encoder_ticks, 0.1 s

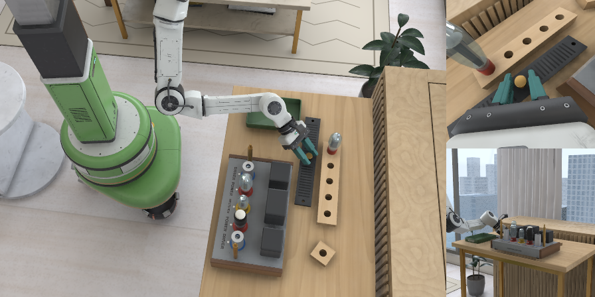R joints 114 34 -117 102 -13 -55 -117, 737 -350 28, 56 -52 -64, -68 -73 0, 33. Torso joints 462. Base. Camera 469 -1087 1427, -1 49 -87, 100 -3 -3
3350,2439,719,3206,1900,1419,718,33,462,0,0,2048

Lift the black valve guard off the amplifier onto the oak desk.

3350,2439,719,3205,1900,1419,718,50,462,0,0,2048
